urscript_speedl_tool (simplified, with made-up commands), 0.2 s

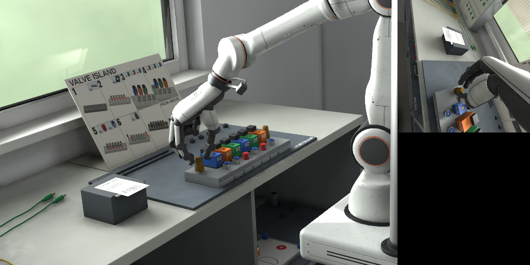R -44 569 1665, 4 99 14, -99 6 -11, 23, tips 21 44 176, 34 89 178, 9 88 178, -14 58 93, -31 55 85. Base. Camera 656, -2 29 96, 100 8 0

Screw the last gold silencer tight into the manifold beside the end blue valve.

speedl(in_tool([0.002, -0.001, 0.023, -0.07, 0.07, -0.77]), a=5)
rq_move(213)
set_thumb([0.000, 0.000, 0.000])
set_index([0.000, 0.000, 0.000])
set_middle([0.000, 0.000, 0.000])
set_ring([0.000, 0.000, 0.000])
set_little([0.000, 0.000, 0.000])
set_base([0.000, 0.000, 0.00])
